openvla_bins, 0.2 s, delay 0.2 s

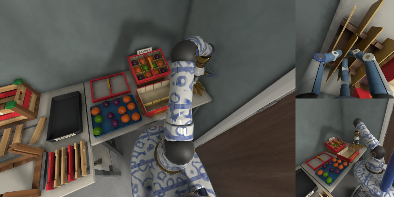R 330 -128 846, 0 56 83, -93 30 -20, 17, tips 0 -17 147, 14 8 146, -14 8 146. Base. Head -16 56. Camera 673, 0 -56 -83

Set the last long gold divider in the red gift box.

128 128 128 128 128 128 14 128 130 128 127 127 128 130 126 129 128 128 128 128 128
